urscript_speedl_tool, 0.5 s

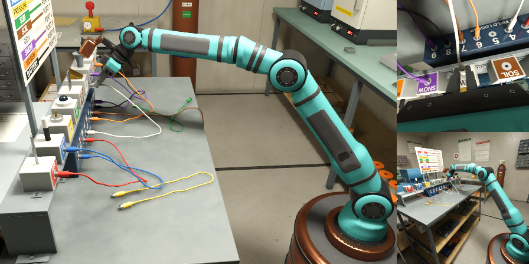R -358 545 1263, -64 76 -8, 13 0 -99, 13. Base. Camera 1521, 2 51 86, 100 -4 0

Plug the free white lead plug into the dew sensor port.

speedl(in_tool([-0.027, -0.001, 0.020, 0.00, 0.00, 0.00]), a=5)
rq_move(254)
set_base([-0.001, 0.000, -0.001])
